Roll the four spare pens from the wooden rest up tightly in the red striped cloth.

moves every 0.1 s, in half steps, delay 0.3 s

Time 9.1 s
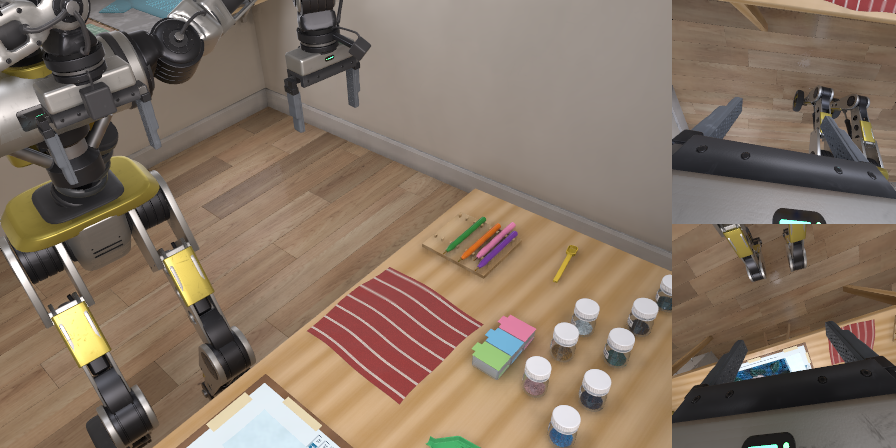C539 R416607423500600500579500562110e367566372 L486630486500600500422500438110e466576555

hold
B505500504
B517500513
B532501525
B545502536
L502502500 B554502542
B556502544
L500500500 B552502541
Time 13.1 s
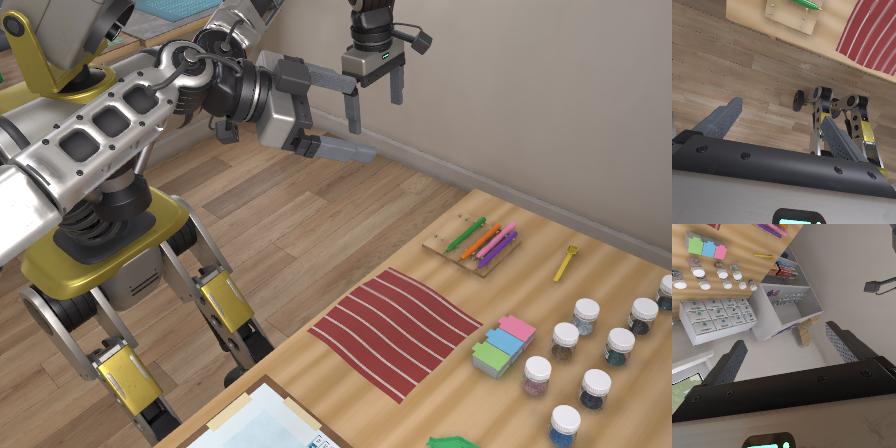C539 R503589412587540529480476595110e412577339 L508630483500600500436500423110e473576546

R469460535456462432500e490528486
R457476537452464433500e488524486
R446494541449464433500e488524486
R438512541447462436500e488526486
R433530537443462436500
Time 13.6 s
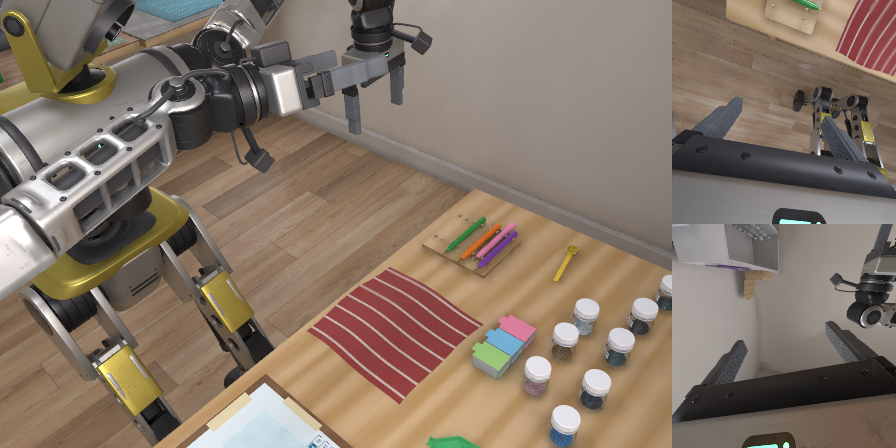C539 R501575420584500554450533580110e409583335 L508630482500600500436500423110e473576546

R432548531441464439500
R431566525440466443500
R434582517438466445500e484522488
R440594506437466450500e486526490
R448604494436466454500e486522490
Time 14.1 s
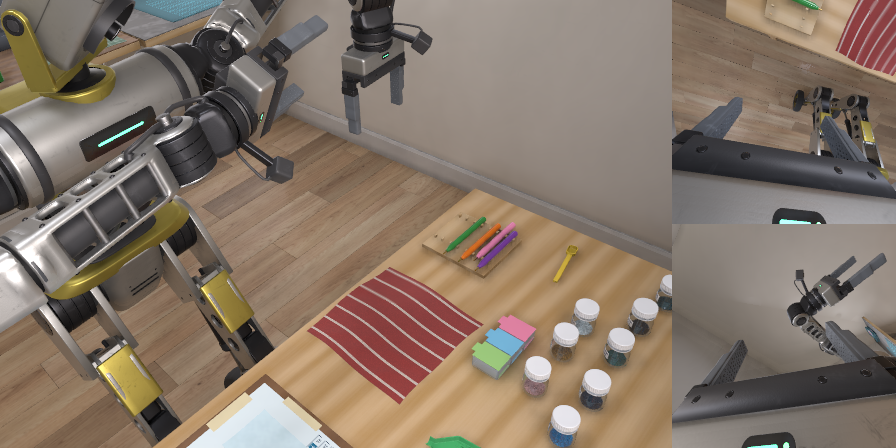C539 R484580431557494582468590530110e405590332 L508630482500600500436500423110e474576546

R453608483436468456500e487520492
R459610472437470460500e487516494
R468610463438472466500e487516492
R476606453440472469500e489516494
R481600444443474473500e489516494
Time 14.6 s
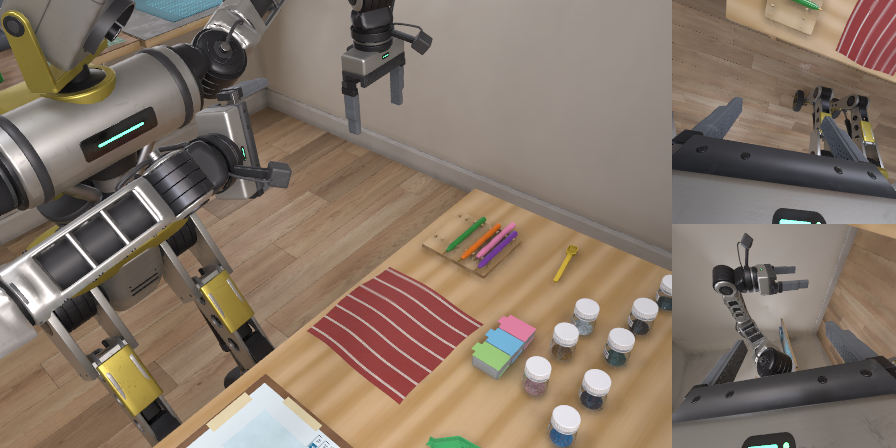C539 R469605432533526591512594469110e401596329 L508630483500600500436500423110e474576546

R486592437443478475500e489514494
R490582437446480478500e489512496 Le502504500
R493572434450482482500e489510498
R496562436455484485500e487510494
R496554438458486489500e494510499
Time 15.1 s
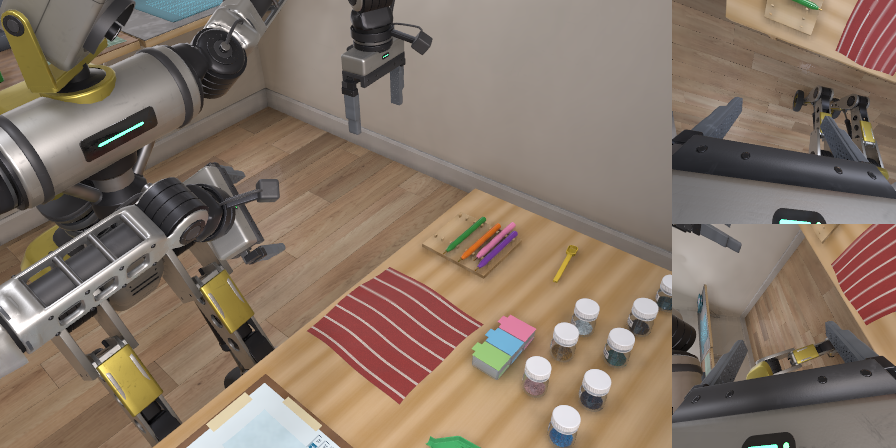C539 R462633418525564572547557433110e397600328 L508630482500600500436500423110e474576546

R498544439462488492500e494510499
R501534445466490491500e494508499
R500530451470492493500e493504497
R500522462475494496500e496502499 Le498502498
R499516468481496497500e496502499
